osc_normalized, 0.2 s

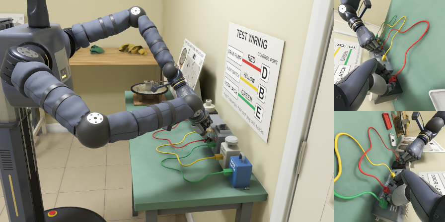R 656 -135 50, 53 8 -84, -16 99 0, 4, tips 16 34 124, 15 61 125, 6 45 63, -10 43 56, -22 42 51. L 629 54 51, 51 6 -86, -14 99 -1, 5, tips 16 -33 124, 16 -60 125, 7 -45 63, -10 -43 56, -22 -42 51. Camera 484 -1137 566, 2 92 -38, 100 -1 3

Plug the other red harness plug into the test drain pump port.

[0.035, -0.007, -0.008, -0.022, -0.014, 0.044, 1.00, 0.006, 0.019, -0.012, 0.007, -0.020, -0.019, 0.000, 0.000, 0.000, -0.006, 0.000, -0.005, 0.000, 0.000, 0.000, 0.034, 0.019, -0.008, 0.017, 0.005, -0.027, 1.00, 0.007, -0.020, -0.012, 0.008, 0.026, -0.019, 0.000, 0.000, 0.000, 0.000, 0.000, 0.000, 0.000, 0.000, 0.000]
